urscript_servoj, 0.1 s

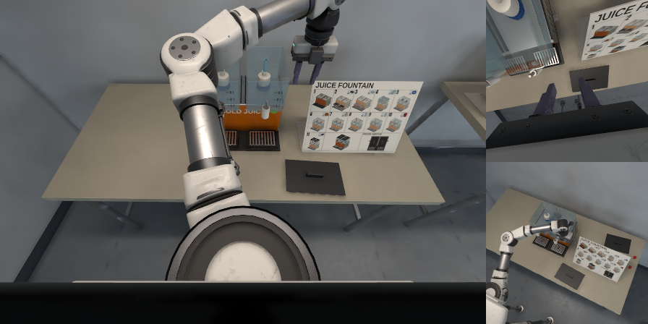R joints -22 103 85 80 78 97 121, 787 -194 344, 0 0 -100, -1 -100 0, 44. Torso joints 669. Base. Head 0 58. Camera 238 0 726, 53 0 -85, 0 -100 0
servoj([-0.3754, 1.7949, 1.4752, 1.3950, 1.3664, 1.7009, 2.1105])
rq_move(154)
set_torso([0.669])
set_base([0.000, 0.000, 0.0000])
set_head([-0.0003, 1.0113])

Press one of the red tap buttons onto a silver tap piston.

servoj([-0.3738, 1.7951, 1.4758, 1.3940, 1.3666, 1.7015, 2.1099])
set_base([0.012, -0.019, 0.0000])
set_head([0.0004, 1.0101])
